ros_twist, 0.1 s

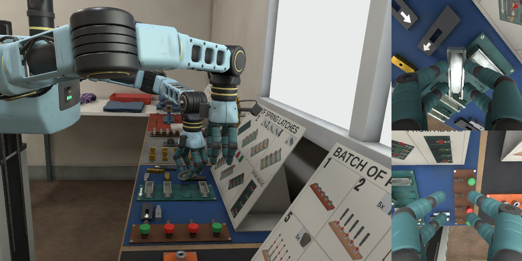R 508 -196 190, 0 0 -100, 0 -100 0, 29, tips 19 -23 131, 19 23 131, -19 23 131, -19 -23 131. L 463 45 59, 0 0 -100, 68 -73 0, 18, tips 19 17 130, 19 -18 131, -19 -18 131, -19 16 130. Base. Camera 371 -888 419, 11 97 -24, 99 -10 4

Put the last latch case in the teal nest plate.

right_twist: {linear: {x: 0.000, y: 0.000, z: 0.000}, angular: {x: 0.00, y: 0.00, z: 0.00}}
right_gripper: {position: 0.029}
right_thumb: {thumb_x: 0.000, thumb_y: 0.000, thumb_z: 0.000}
right_index: {index_x: 0.000, index_y: 0.000, index_z: 0.000}
right_middle: {middle_x: 0.000, middle_y: 0.000, middle_z: 0.000}
right_ring: {ring_x: 0.000, ring_y: 0.000, ring_z: 0.000}
left_twist: {linear: {x: -0.034, y: -0.081, z: -0.016}, angular: {x: 0.01, y: 0.01, z: 1.63}}
left_gripper: {position: 0.004}
left_thumb: {thumb_x: 0.000, thumb_y: 0.000, thumb_z: 0.000}
left_index: {index_x: 0.000, index_y: 0.000, index_z: 0.000}
left_middle: {middle_x: 0.000, middle_y: 0.000, middle_z: 0.000}
left_ring: {ring_x: 0.000, ring_y: 0.000, ring_z: 0.000}
cmd_vel: {linear: {x: 0.000, y: 0.000}, angular: {z: 0.00}}
